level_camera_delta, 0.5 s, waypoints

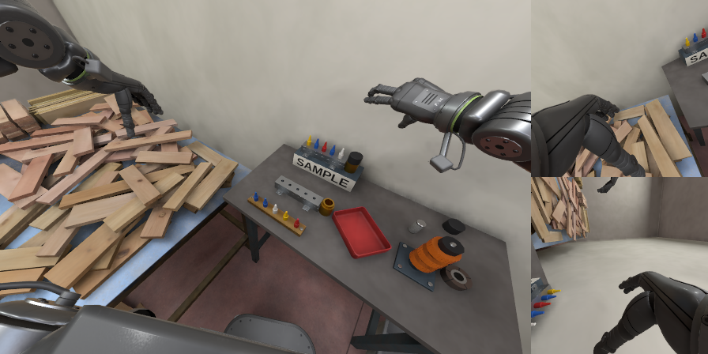R 276 193 387, 10 58 81, -77 -47 43, 81, tips 13 -11 103, 20 89 104, 5 90 105, -9 33 56, -18 33 51. L -275 208 371, 0 100 0, -17 0 -98, 81, tips 13 10 103, 18 -89 104, 3 -90 105, -11 -90 102, -24 -88 86. Base. Camera 515, 0 73 68, 100 0 0

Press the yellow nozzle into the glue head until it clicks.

R562633385404545536500t500500500r500500500l500500500 L500500500 B500500500
